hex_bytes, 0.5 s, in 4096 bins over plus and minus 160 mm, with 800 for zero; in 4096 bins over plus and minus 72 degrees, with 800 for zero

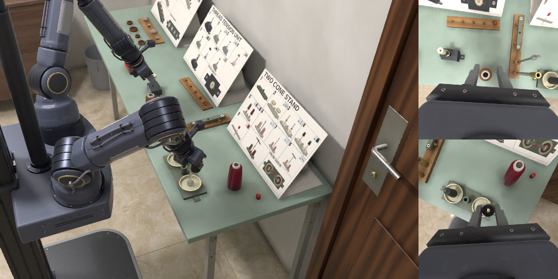R -5 1146 1137, 28 88 37, 80 0 -60, 29. L -184 1118 1564, 45 87 22, 43 0 -90, 40. Base. Camera 1302, 2 67 74, 100 -4 0

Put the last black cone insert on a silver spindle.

8416B08797F980A7FFD20800800800800800800A35800800800
